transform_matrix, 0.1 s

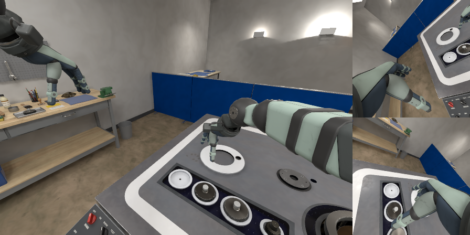R 568 11 330, -10 17 -98, 93 36 -3, 60, tips 13 -11 103, 13 88 104, 5 37 63, -8 34 56. L 433 358 538, 0 0 -100, -100 0 0, 81, tips 13 10 103, 18 -89 104, 3 -89 105, -11 -90 102. Base. Camera 144 22 642, 88 20 -42, 22 -97 0
right matrix: -0.351 0.931 -0.101 0.568 0.916 0.363 0.170 0.011 0.195 -0.033 -0.980 0.330; gripper: 0.060; thumb: 0.013 -0.011 0.103; index: 0.013 0.088 0.104; middle: 0.005 0.037 0.063; ring: -0.008 0.034 0.056
left matrix: -0.001 -1.000 -0.002 0.433 -1.000 0.001 -0.002 0.358 0.002 0.002 -1.000 0.538; gripper: 0.081; thumb: 0.013 0.010 0.103; index: 0.018 -0.089 0.104; middle: 0.003 -0.089 0.105; ring: -0.011 -0.090 0.102
base: 0.000 0.000 0.000

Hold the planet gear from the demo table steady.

right matrix: -0.410 0.908 -0.091 0.541 0.895 0.419 0.151 0.015 0.175 -0.020 -0.984 0.281; thumb: 0.013 -0.010 0.103; index: 0.014 0.089 0.104
left matrix: 0.000 -1.000 -0.001 0.433 -1.000 0.000 -0.001 0.359 0.001 0.001 -1.000 0.538
